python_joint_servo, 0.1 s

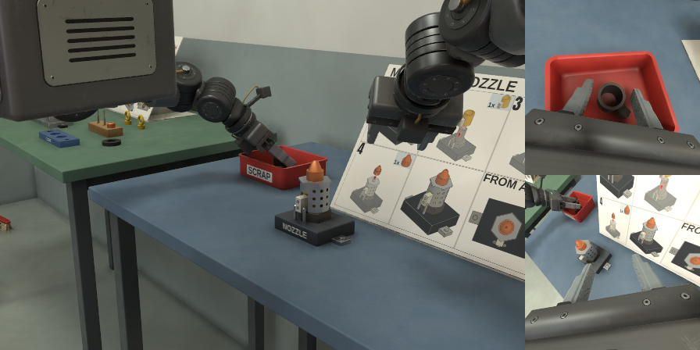R joints 78 68 -103 133 -18 -27 95, 483 -233 201, 58 53 -62, 59 -79 -13, 60. L joints 43 20 -35 60 -38 -28 -139, 743 188 43, 63 -37 -68, -50 -86 0, 60. Torso joints 844. Base. Camera -269 -645 395, 72 64 -28, 66 -75 -1
right.servo_j([1.362, 1.195, -1.798, 2.316, -0.319, -0.471, 1.656])
right.gripper.move(0.060)
left.servo_j([0.755, 0.346, -0.611, 1.049, -0.665, -0.483, -2.420])
left.gripper.move(0.060)
torso.move(0.844)
base.move(0.000, 0.000, 0.000)

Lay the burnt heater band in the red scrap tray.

right.servo_j([1.363, 1.196, -1.798, 2.317, -0.319, -0.472, 1.656])
left.servo_j([0.761, 0.372, -0.590, 1.137, -0.730, -0.536, -2.353])
